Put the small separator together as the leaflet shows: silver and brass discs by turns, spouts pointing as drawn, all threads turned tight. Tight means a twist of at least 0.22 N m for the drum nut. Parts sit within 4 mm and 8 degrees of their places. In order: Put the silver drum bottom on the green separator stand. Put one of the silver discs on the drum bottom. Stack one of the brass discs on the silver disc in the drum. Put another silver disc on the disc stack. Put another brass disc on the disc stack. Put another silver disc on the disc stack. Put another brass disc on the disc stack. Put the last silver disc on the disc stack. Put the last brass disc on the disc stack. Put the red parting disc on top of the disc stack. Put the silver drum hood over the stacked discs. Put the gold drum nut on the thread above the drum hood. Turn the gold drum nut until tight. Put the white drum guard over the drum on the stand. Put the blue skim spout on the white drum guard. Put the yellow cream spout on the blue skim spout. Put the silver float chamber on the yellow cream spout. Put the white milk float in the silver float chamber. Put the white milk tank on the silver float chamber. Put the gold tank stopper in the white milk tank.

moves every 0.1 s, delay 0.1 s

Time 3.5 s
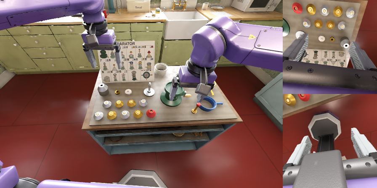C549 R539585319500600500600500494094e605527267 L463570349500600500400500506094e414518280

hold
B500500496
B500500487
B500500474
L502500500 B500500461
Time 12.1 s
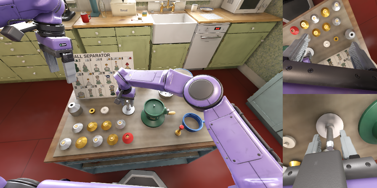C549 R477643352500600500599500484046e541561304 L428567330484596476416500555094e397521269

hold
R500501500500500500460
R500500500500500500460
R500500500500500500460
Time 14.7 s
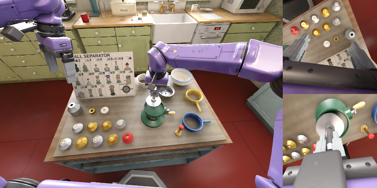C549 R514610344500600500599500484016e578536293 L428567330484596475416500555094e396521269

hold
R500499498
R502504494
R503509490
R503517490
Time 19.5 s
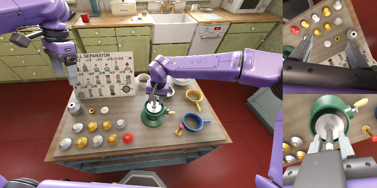C549 R515618340500600500599500484040e581538294 L430572329484596477417500555075e395523271

R523449495499505500500 L535563495506502495500
R541467490500507500500 L537565495507503494500
R559486485500508500500 L538565495508503494500e492524520
R568498482500509500500 L539566496508503494500e495524522
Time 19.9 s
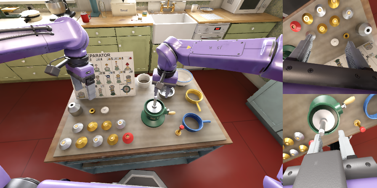C549 R523603338500600501598500479040e586532288 L441592328488598483418500557075e391530276

R572505479499509500500 L539566496508503494500e499523524
R572507478499509500500 L538567496507503494500e504521525
R572508477499508499500 L537567495507503494500e508521527
R573508478499508499500 L537567495507503494500e511521528
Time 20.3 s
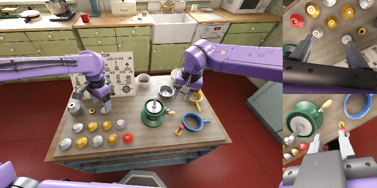C549 R545604332499600501595501470040e603533276 L453613327493599491420500560075e391537283

R573507478499508499500 L535567495507503494500e514522529
R571506479499508499500 L532566496506503494500e516523529
R562505481499506499500 L525559497505502495500e516522526
R550504484 L518549498e514519521
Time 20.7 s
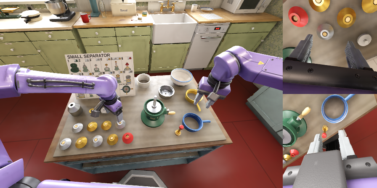C549 R568605326499600500592501462040e617539261 L463634326498600498422500562075e395543293

R532502489 L510533498502501498500e510514514
R517501494500501499500
hold
hold
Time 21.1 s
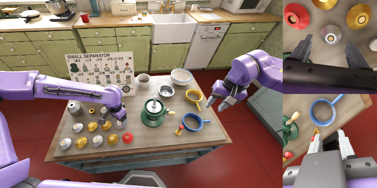C549 R578606323499600500591501460040e623544252 L467644325500600500422500563075e398548298

hold
hold
L500507501
L499515502
L499523502
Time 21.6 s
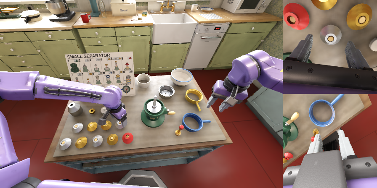C549 R578606323500600500591500459040e624545252 L467644325500600500422500563075e399549298

L499527502
L500526501
L500522500e503513507
L500515500
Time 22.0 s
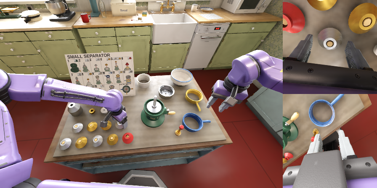C549 R578606323500600500591500459040e624545252 L467652326500600500422500563075e401552301

hold
hold
L500500500500500500460
R500500500 L500500500500500500460
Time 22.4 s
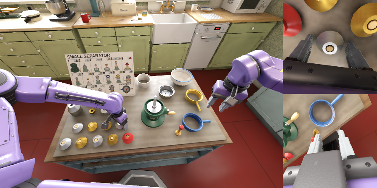C549 R579606323500600500591500459040e624545252 L467656326500600500422500563075e401554302

L500500500500500500460
L500500500500500500490
L500500500500500500490
L500500500500500500490
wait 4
L500484500
L501467500
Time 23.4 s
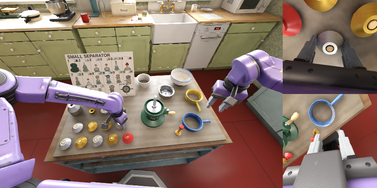C549 R578606323500600500591500459040e624545252 L467656326500600500422500563057e401554302

L508450502e497475488
L516441503e504473490
L527438505e514472494
L536439507e523472498
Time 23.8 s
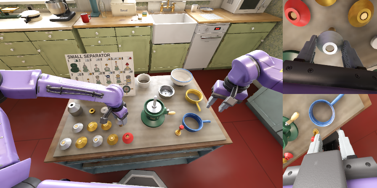C549 R579606323500600500591500459040e624545252 L470641327500600500422500563057e400548299

L542442508e530473501
L546444509e535475503
L549446510e539477503
L551448512e542481504
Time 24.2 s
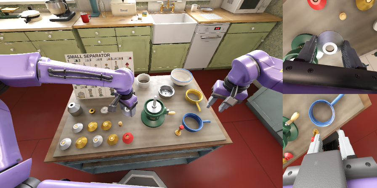C549 R578606323500600500591500459040e623545252 L482622329500600500422500563057e408539299

L553452514e546485505
L556456517e550489505
L558464520e555495507
L559473521e558501507
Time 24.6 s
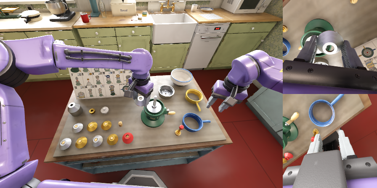C549 R578606323500600500591500459040e624544252 L499607334500600499422500563057e423534300

L549491519e549508508
L537506514e537512508
L521511509
hold
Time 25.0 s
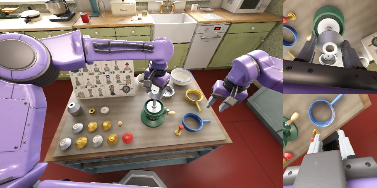C549 R578606323500600500591500459040e623544252 L514604340500600499422500563057e439535303

L502504502
hold
hold
hold
L499512500
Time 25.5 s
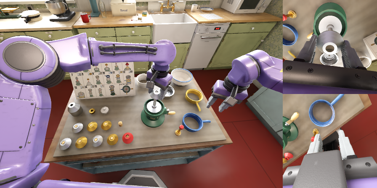C549 R578606323500600500591500459040e624545252 L516605341500600500422500563057e441536304

L499524500
L499535500
L500541500e501516509
L500543500e502519510
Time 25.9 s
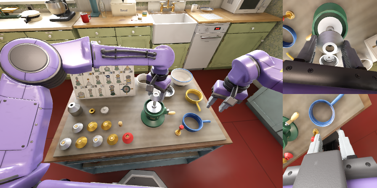C549 R578606323500600500591500459040e624545252 L515611341500600500422500563057e442538305

L500544500
L500537500
L500529500500500500518
L499517500
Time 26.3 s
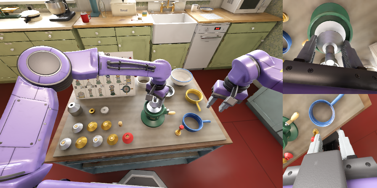C549 R578606323500600500591500459040e624545252 L515624341500600500422500563057e443544308

hold
hold
L500501500
hold
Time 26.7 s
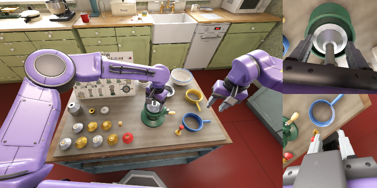C549 R578606323500600500591500459040e624545252 L515629341500600500422500563075e443546309

hold
hold
L496487497
L490477493
L475477484e470480492
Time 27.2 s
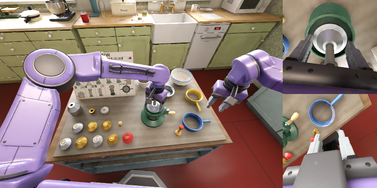C549 R578606323500600500591500459040e623544252 L515627340500600500422500563075e443545308

L461486474e457480490
L449498467e448483488
L444507464500500500500e445487486
L443513463e446491484
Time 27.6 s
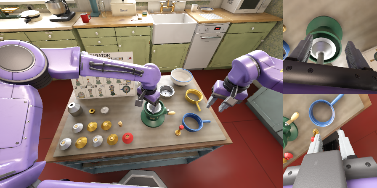C549 R578606323500600500591500459040e624545252 L503623333500600500422500563075e432539305

L443516462e447494483
Re501503501 L444518462e448498481
L443519461e449501479
L444521462e449505477
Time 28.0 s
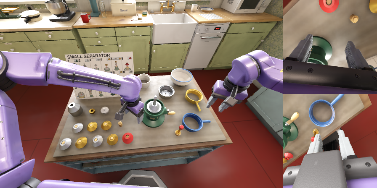C549 R578606323500600500591500459040e624545252 L485628322501600501422500563075e415537300

L444522463e450507475
L446526464e452512475
L450528466e455516476
L460530471e466518483
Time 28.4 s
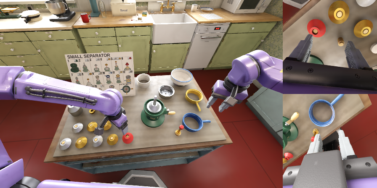C549 R578606323500600500591500459040e624545252 L468635310501600500422500563075e399539292

L471528479e477517490
L483521487
hold
hold
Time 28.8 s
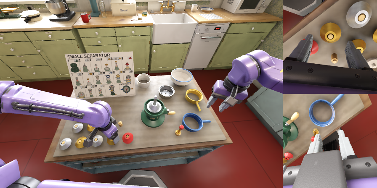C549 R579606323500600500591500459040e624545252 L459643304501600500422500563075e390544288

hold
hold
L500509501
L500519502500501500500
L500526501
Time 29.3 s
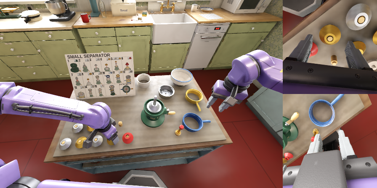C549 R578606323500600500591500459040e624545252 L459644303500600500422500563075e389545288

L500528501
L500524500
L500520500e504511510
L500512499
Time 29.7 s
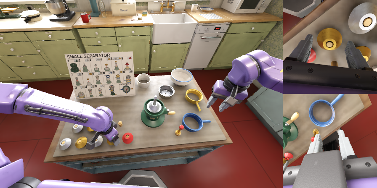C549 R578606323500600500591500459040e624545252 L459653304500600500423500564075e392548293

hold
L500502500
L500500500500500500460
L500500500500500500460
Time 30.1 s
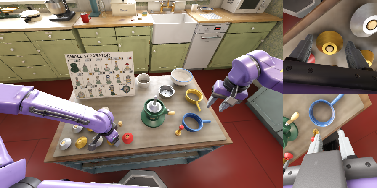C549 R578606323500600500591500459040e624545252 L459656304500600500423500564075e393550294

L500500500500500500460
L500500500500500500490
L500500500500500500490
L500500500500500500490
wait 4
L500484500
L500467501
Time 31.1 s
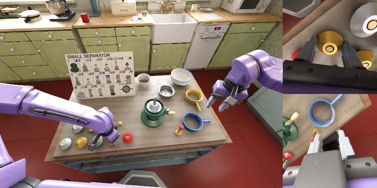C549 R578606323500600500591500459040e624545252 L459656304500600500423500564057e393550294

L504448503e490476477
L510438505e494473477
L519436511e505471484
L528438518e517471494
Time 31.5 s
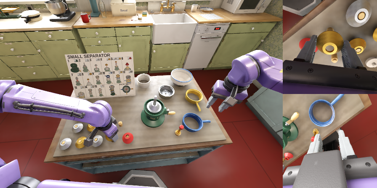C549 R579606323500600500591500459040e624545252 L460640305500600500423500563057e390544289

L538444524e529472504
L546449528e538475512
L551456531e545479517
L555461534e549484519
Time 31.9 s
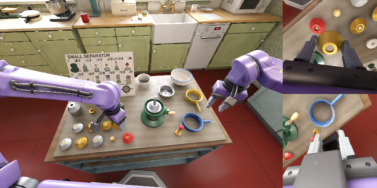C549 R578606323500600500591500459040e624545252 L472623313500600500423500563057e397535288

L557466535e552489520
L558469536e553493520
L559471536e554497519
L559473537e556500517
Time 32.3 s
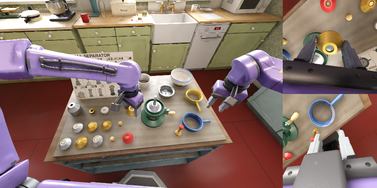C549 R578606323500600500591500459040e624545252 L489612324499600499423500564057e413530294

L559476537e558505516
L558481537e558509514
L550491532e551513513
L538502525
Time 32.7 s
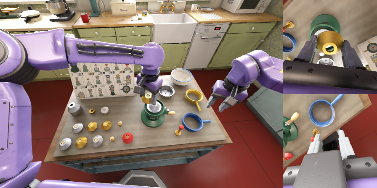C549 R578606323500600500591500459040e624545252 L507604335500600499423500564057e431531300

L523506516
hold
hold
hold
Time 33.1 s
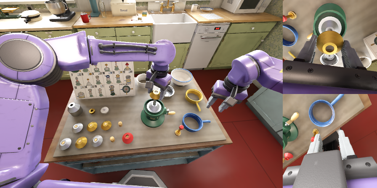C549 R578606323500600500591500459040e624545252 L515605340500600500423500564057e442535302

L500501500
hold
hold
hold
L500511500
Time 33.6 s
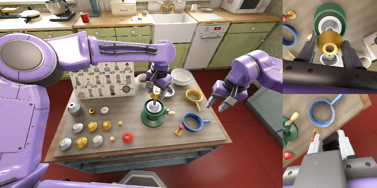C549 R578606323500600500591500459040e624545252 L515606341500600500423500564057e442535303

L500523500
L500535500
L499541500e501516509
L499544500e502518510
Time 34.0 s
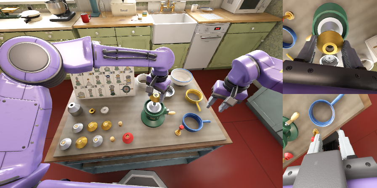C549 R578606323500600500591500459040e624545252 L515613341500600500423500564057e443536304

L499544500e502519510
L500537500e503516508
L500528500501500500518
L500517499
